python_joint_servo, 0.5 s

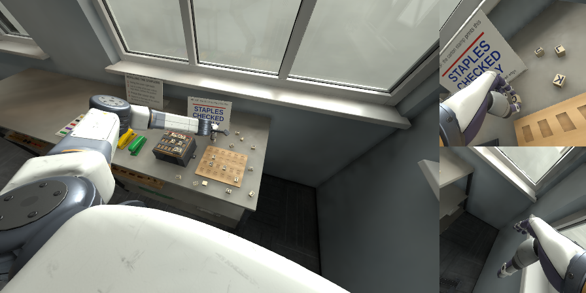R joints 16 141 -51 130 -40 8 159, 346 -471 304, 0 0 -100, 100 0 0, 96, tips 15 -12 123, 21 106 124, 4 106 125, -13 107 122, -28 104 102. L joints 71 45 -107 87 32 -46 84, 610 264 22, 0 0 -100, -99 -15 0, 9, tips 15 -29 125, 15 -64 126, 6 -44 74, -10 -40 66, -22 -39 59. Torso joints 752. Base. Head 22 53. Camera 119 28 675, 56 23 -80, 38 -93 0
right.servo_j([0.285, 2.456, -0.898, 2.275, -0.700, 0.145, 2.771])
right.gripper.move(0.096)
right.move_thumb(0.015, -0.012, 0.123)
right.move_index(0.021, 0.106, 0.124)
right.move_middle(0.004, 0.106, 0.125)
right.move_ring(-0.013, 0.107, 0.122)
right.move_little(-0.028, 0.104, 0.102)
left.servo_j([1.234, 0.790, -1.863, 1.523, 0.557, -0.808, 1.473])
left.gripper.move(0.009)
left.move_thumb(0.015, -0.029, 0.125)
left.move_index(0.015, -0.064, 0.126)
left.move_middle(0.006, -0.044, 0.074)
left.move_ring(-0.010, -0.040, 0.066)
left.move_little(-0.022, -0.039, 0.059)
torso.move(0.752)
base.move(0.000, 0.000, 0.000)
head.move(0.386, 0.926)

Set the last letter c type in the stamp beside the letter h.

right.servo_j([0.287, 2.456, -0.900, 2.275, -0.700, 0.144, 2.770])
left.servo_j([1.279, 0.815, -1.886, 1.570, 0.579, -0.825, 1.472])
left.gripper.move(0.000)
left.move_thumb(0.015, -0.035, 0.123)
left.move_index(0.016, -0.057, 0.124)
left.move_middle(0.006, -0.044, 0.069)
left.move_ring(-0.010, -0.040, 0.061)
left.move_little(-0.021, -0.040, 0.056)
